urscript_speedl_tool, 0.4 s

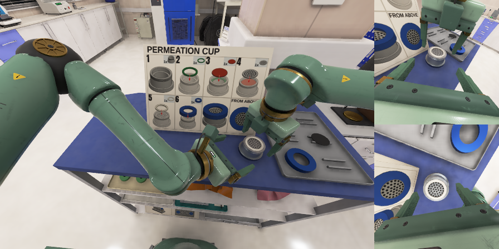R 222 338 244, 9 99 4, 46 -1 -89, 92. L 138 337 200, 81 38 45, 48 0 -87, 104. Base. Camera 1307, 0 74 67, 100 0 0

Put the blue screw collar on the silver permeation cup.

speedl(in_tool([0.115, 0.107, -0.014, 0.02, -0.12, -0.40]), a=5) # right
rq_move(41) # right
speedl(in_tool([0.001, 0.004, 0.118, -0.01, -0.01, -0.02]), a=5) # left
rq_move(14) # left
set_base([0.000, 0.000, 0.000])
